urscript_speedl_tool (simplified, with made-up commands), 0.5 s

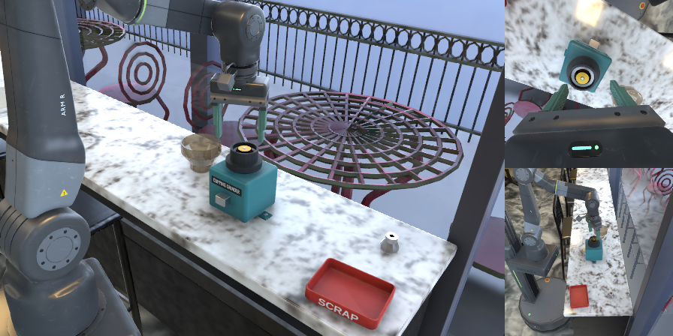R -8 402 860, 3 100 4, -98 2 19, 80. Camera 574, 2 49 87, 100 -4 0

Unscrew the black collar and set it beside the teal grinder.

speedl(in_tool([0.018, -0.023, 0.051, -0.03, 0.06, 0.45]), a=5)
rq_move(70)
